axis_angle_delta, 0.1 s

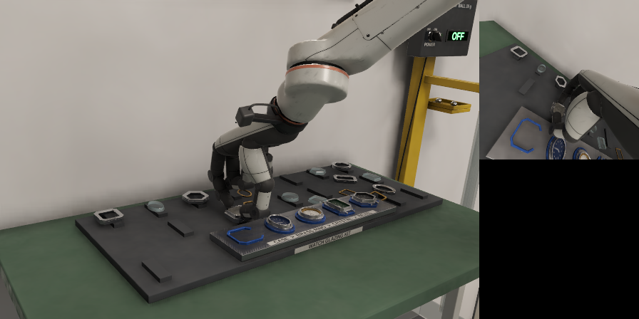R 520 527 25, 0 0 -100, 93 36 0, 14, tips 24 41 155, 25 89 157, 9 63 93, -14 60 83, -31 58 75. Base. Camera -233 758 370, 91 -28 -30, -28 -96 5

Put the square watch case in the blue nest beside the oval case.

position: -1.5 0.3 2.1; rotation: 0.63 0.47 -0.62 0.1; gripper: 0.0; thumb: 0.1 1.6 -0.7; index: 0.3 -1.6 -0.8; middle: 0.0 0.0 0.0; ring: 0.0 0.0 -0.2; little: 0.0 0.0 -0.1
